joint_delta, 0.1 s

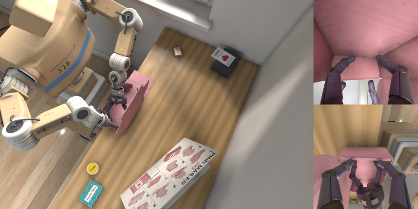R joints 122 31 -110 101 -68 27 -16, 412 -189 86, 0 22 -98, -100 3 1, 59, tips 0 -38 146, 0 37 148. L joints 100 -2 -108 87 -32 -7 19, 423 -144 23, 23 -64 -73, 94 33 0, 51, tips 0 34 146, 0 -34 147. Torso joints 416. Base. Camera 755 -367 1152, -15 32 -93, 89 45 1

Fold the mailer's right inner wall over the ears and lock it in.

R500503501509502492502501t500501500i500501500 L500500500500500500500499t500500500i500500500 B500500500
